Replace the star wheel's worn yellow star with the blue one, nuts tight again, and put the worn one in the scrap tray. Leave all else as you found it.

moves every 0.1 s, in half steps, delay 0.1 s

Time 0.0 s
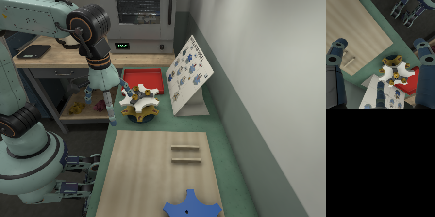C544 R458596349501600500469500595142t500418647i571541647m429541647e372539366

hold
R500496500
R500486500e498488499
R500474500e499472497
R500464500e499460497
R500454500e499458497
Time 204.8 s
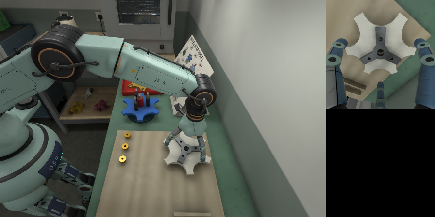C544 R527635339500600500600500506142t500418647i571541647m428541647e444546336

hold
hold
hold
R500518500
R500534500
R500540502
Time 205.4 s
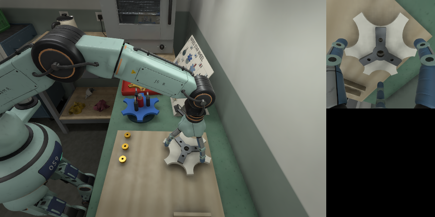C544 R527637339500600500600500506142t500418647i571541647m428541647e444546336

R500536502
R500532500
R500530500
R500528500
R500526500
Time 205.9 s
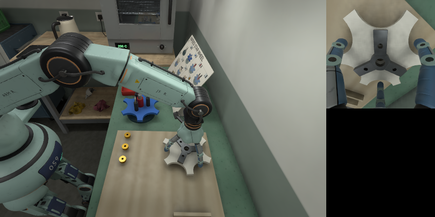C544 R527646340500600500600500506142t500418647i571541647m428541647e446550337

R500518500
hold
hold
Rt500505500i495497500m506497500
Rt500512500i490494500m511494500
Rt500511500i490494500m510495500
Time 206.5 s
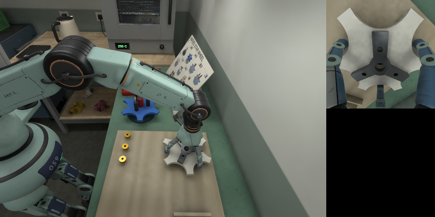C544 R527649340500600500600500506140t500422647i568539647m432539647e447552337

Rt500505501i496498501m503498501
Rt500517504i476486504m525485504
Rt500536503i453473499m548472499
Rt500546499i441466491m560465491
R500496500t500546499
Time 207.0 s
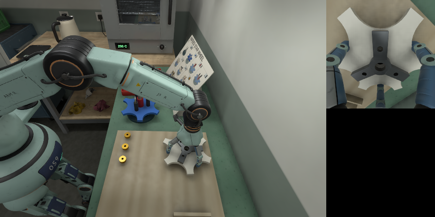C544 R527649340500600500600500506127t500427648i562536648m437536648e447552337

R500492500
R500478500
R500462500
R498436502
R495412506
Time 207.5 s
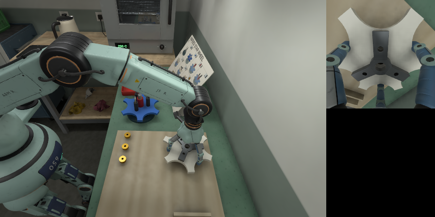C544 R527644340500600500600500506127t500428648i561536648m438536648e446550337

R486400517
R475406527
R461416542
R451432557
R442452568
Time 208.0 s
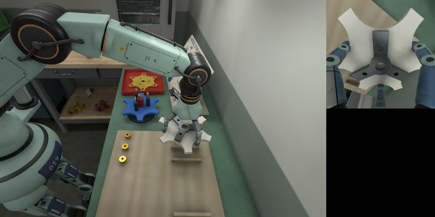C544 R521620347501600500600499506127t500428648i561536648m438536648e438536339

R435470573
R433486575
R433494577
R433498579
R431498579
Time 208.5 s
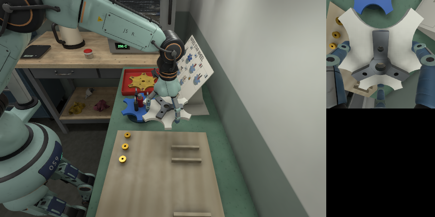C544 R503615368501600500600499506127t500428648i561536648m438536648e425522347

R431498579
R433496579500502500500
R433498577
R433498575
R438498572
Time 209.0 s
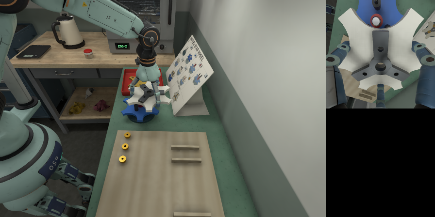C544 R485615389501600500600499505127t500428648i561536648m438536648e414515354

R447498562
R463504544m559464491
R479512524
R491518509
R498518504
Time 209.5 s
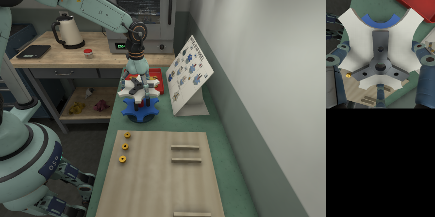C544 R474617401500600500600500505127t500428648i561536648m438536648e409513359

hold
R498502500
hold
hold
R500502500
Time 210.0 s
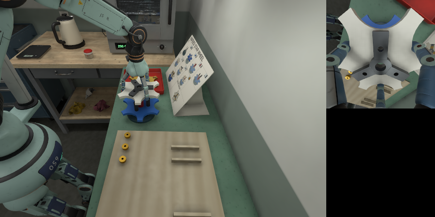C544 R474619402500600500600500505127t500428648i561536648m438536648e410514360

R500508500
R500512502
R500512500
R500512500
R500514500
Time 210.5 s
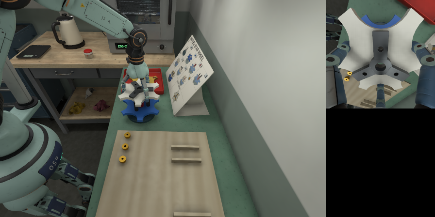C544 R474622402500600500600500505127t500428648i561536648m438536648e411515361

R500516500
R500516500
R500510500
hold
hold
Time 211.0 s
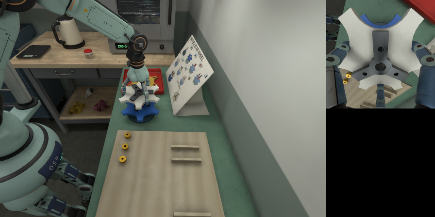C544 R474626402500600500600500505127t500428648i561536648m438536648e412516362

hold
R498504500
R498510500
R500514500
R500516500t500533502i455473498m545472498
R500514500t500511502i485491503m516490503
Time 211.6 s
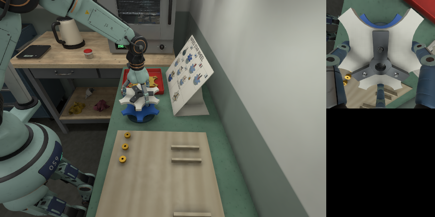C544 R474629402500600500600500505127t500428648i561536648m438536648e413517362

R500512500t500499500i501500500m499501500
Rt500497500i503502500m497502500
Rt500496500i504502500m496502500
Rt500492499i507503500m495503500
Ri506503499m496502499
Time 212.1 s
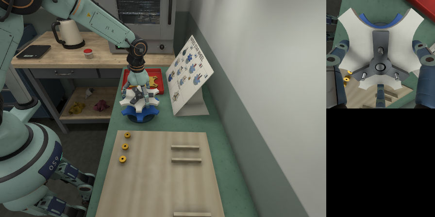C544 R474631402500600500600500505137t500423648i566539648m433539648e414518363

Rt500496499
R500498500m499501499
R500478500
R500452500t500506500i495497500m505498500
R498432498t500513500i490494500m510494500
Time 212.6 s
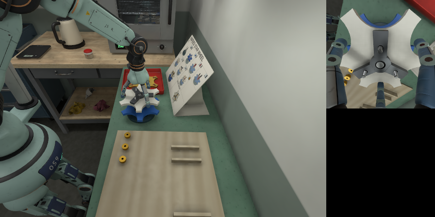C544 R474628402500600500600500505142t500418647i571541647m430541647e414517362

R498426498500496500500t500512500i491494500m510494500
R499440490500478500500t500509499i491495499m509495499
R496462479500458502500t500506500i491495500m509495500
R492480467500432502500t500505500i491495500m510494500
R489492456500412500500t500505500i490494500m510494500
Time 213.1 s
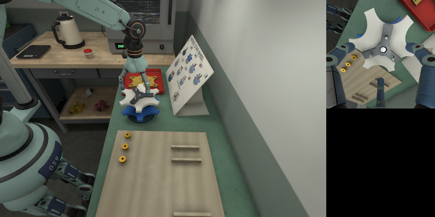C544 R473613399500600500596500528112t500434647i555532647m445532647e407512358

R487498452500402500500t500507500i491494500m510494500
R487498450498400502500t500508500i490495500m510494500
R487500452498400502500t500508500i490494500m510494500
R487500452500402502500t500508500i490494500m510494500
R487500452500400500500t500508500i490494500m510494500
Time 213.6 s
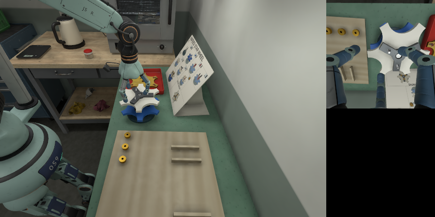C544 R470612386500600500537500593082t500445647i541524647m460523647e402508351

R489500453500400500500t500509500i489494500m511494500
R487502452500402500500t500511500i489494500m510494500
R487506452498400502500t500512500i495497500m505497500
R487510452498400500500t500512500i495497500m504498500
R489516453500402500500t500512500
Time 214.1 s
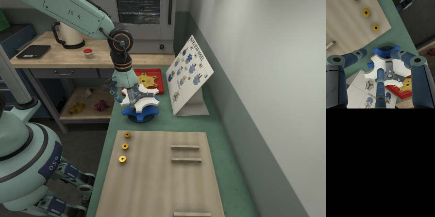C544 R467613373500600500447500585052t500461647i528516647m473515647e398504345

R489522456500412500500t500506499i489494497m510494497
R490526465500424500500t500504500i499499500m501500500
R493528473498440500500t500502500
R494530479498454500500i504502501m496502501
R496542481500462500500
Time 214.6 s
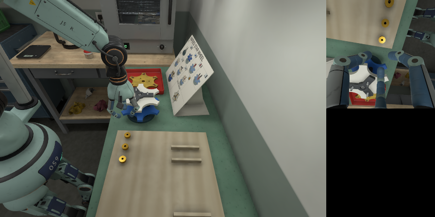C544 R464620363500600500405500531040t500471647i524513647m477514647e397504342

R496558483500466500500
R497576490500478500500
R498586496500490500500
R500576500
R500558500
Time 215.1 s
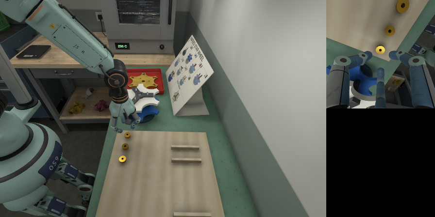C544 R463638360500600500400500510041t500471647i525514647m475514647e407509344

R498532500
hold
hold
hold
R502514500
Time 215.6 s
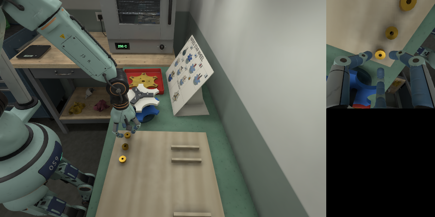C544 R463644360500600500400500510041t500471647i525514647m475514647e412512345

R502528502
R502530502
R500526500
R500524500
R500522500t500506500i494497500m505497500
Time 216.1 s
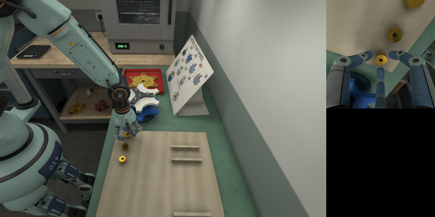C544 R463651360500600500400500510041t500471647i525514647m475514647e416515346

R500514500t500512500i489494500m510494500
Rt500512500m510494500
Rt500504499i494497498m506497498
Rt500507496i489494494m510494494
Rt500512493i483490490m516491490
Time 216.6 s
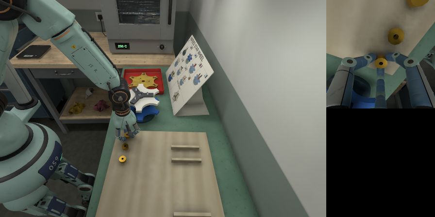C544 R463653360500600500400500510024t500480647i518510647m483510647e418516347

R500500500t500513493m516491491
R500496500t500513494
R500490500
R500476500t500512495i484490491
R500460500
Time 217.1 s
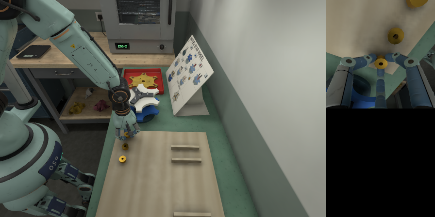C544 R463652360500600500400500510021t500481646i517510646m484509645e418516347

R500432500
R500410500
R503394506
R508392519500498502500
R521400543500496502500
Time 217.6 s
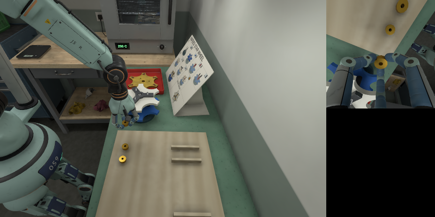C544 R464630361501600500400501510021t500481646i517510646m484509645e405507344

R533420566500494502500
R545448587500490500500
R549476600500488500500
R551492604500490500500
R551500604500490500500
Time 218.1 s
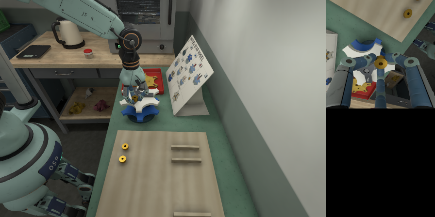C544 R474614382500600500400500501021t500481646i517509646m484509645e403508349

R544502589502490500500
R534504572502492500500
R523508547
R511514525500498498500
R505518509
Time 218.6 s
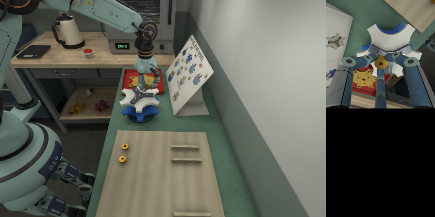C544 R483615402500600500400500495021t500481646i517509646m484509645e414517361

R502520502i485489491m514491493
R500514500502500500500
hold
hold
hold
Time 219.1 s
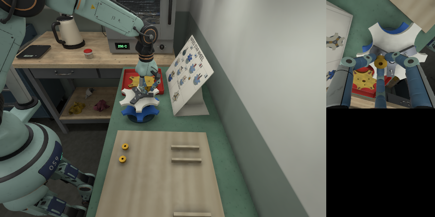C544 R484619402500600500400500495021t500481646i517509646m484509646e416519362

R500504498
R500508498
R502510498
R502510500
hold
hold
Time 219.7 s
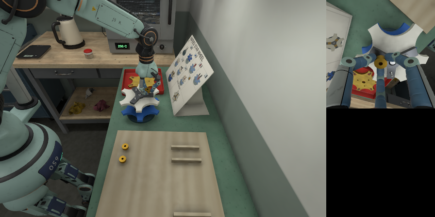C544 R484621402500600500400500495021t500481646i517509646m484509646e417519362

R500500500
hold
R500502500t500514493i484490491m515490492
R500506500
R500510500500504500500
R500510500500528500500
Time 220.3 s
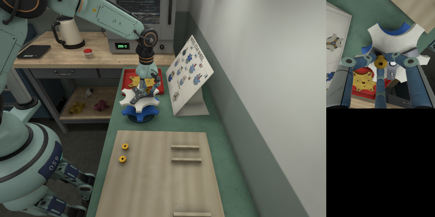C544 R484622402500600500400500495021t500481646i517509646m484509646e417520362

R500506500500558500500
R500502500500586498500
R500504500500606498500
R500502500500612500500i483490490m515488491
R500502500500614500500
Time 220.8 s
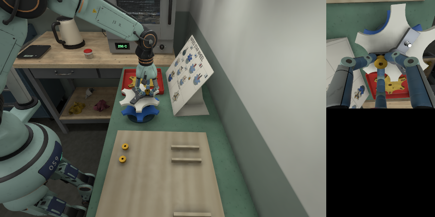C544 R484623402501600500421500561021t500481646i517508646m484510646e417520362

R500502500500614500500
R500502500500616500500
R502502500500614500500
R500502502500614500500i483492491m514487491
R500502502500616500500
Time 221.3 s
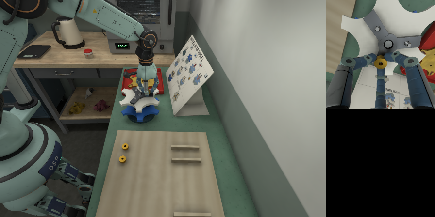C544 R484623402500600500514500599021t500481646i517508645m484510646e417520362

R500502500500616500500
R502502500500616500500
R500502500500616500500
R500502500500614498500
R500502502500616498500
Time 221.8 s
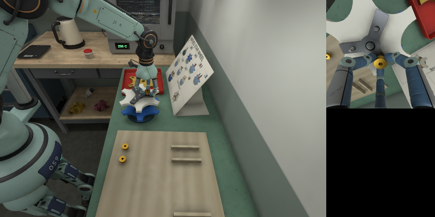C544 R484623402500600500594500534021t500481646i516508645m483509646e417520362

R500502502500616500500
R500502502500614500500
R500502500500614500500
R500502500500614498500
R500502502500616498500
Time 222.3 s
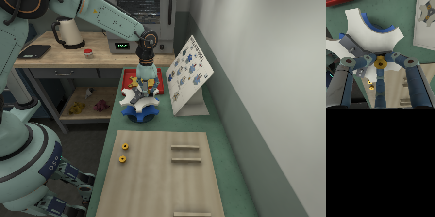C544 R484623402500600500575500434021t500481646i516509645m483509646e417520362

R500502502500616498500
R500502502500616500500
R500502502500614500500t500511495i488493494m512491493
R502502502500610500500t500504498i496497498m504497498
R500502502498600498500t500499500i501500500m499500500
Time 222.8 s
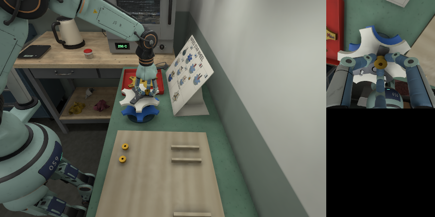C544 R484623402500600500477500403022t500481645i516509646m483509646e417520362

R500502502498562498500t500496500i502501500m497501500
R500502502500522500500t500495500i503502500m495502500
Rt500493500i505504500m494503500
Rt500495501i506505501
R500498500500490500500i504503501
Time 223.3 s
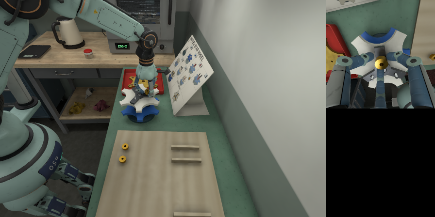C544 R484623402500600500443500418034t500474646i522512646m478512646e417520363

R500498500500450500500
R502498500500406500500
R500500500500386500500
R500500500500380502500
R500498500500378502500
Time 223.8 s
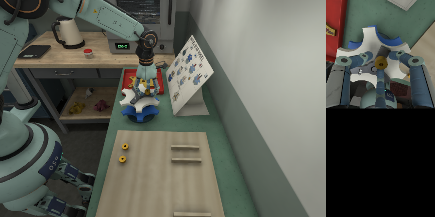C544 R484623402500600500508500400039t500473646i524514647m476513646e417520363

R500498500502380502500
R500498498502382500500
R500500498500380500500
R500500500500380500500
R500500502500380502500
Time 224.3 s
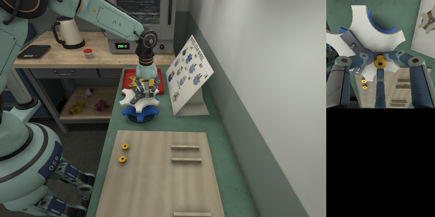C544 R484623402500600500593500464039t500473646i524514647m476513646e417520362

R500498500500378502500
R500498500500380502500
R500498500500380500500
R500500500500382500500
R500500500500380500500
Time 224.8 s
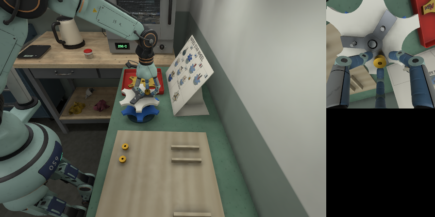C544 R484622402500600500573500569039t500473646i524514647m476513646e417520362

R500498500500380502500
R500498500500378502500
R500500500500380500500
R500500500500380500500
R500498500500382500500
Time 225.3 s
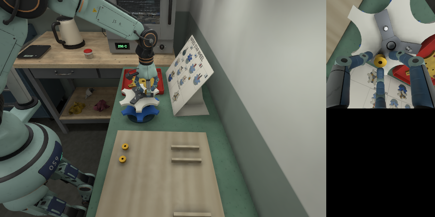C544 R484622402500600500470500595039t500473646i524514647m476513646e417520362

R500498500500380502500
R500498500500380502500
R500498500500380500500
R500500500500388500500t500506500i495497500m505498500
R500500500500430500500t500512500i489494500m510495500
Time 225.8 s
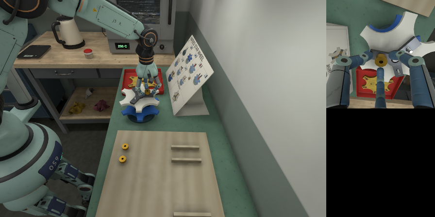C544 R484622402500600500401500516039t500473646i524514647m476513646e417520362

R500500500500474500500t500511500i489494500
Rt500502499i496498498m502499499
Rt500504497i492494495m505497497
Rt500509495i487491492m511494494
R500500500500508500500i487492493
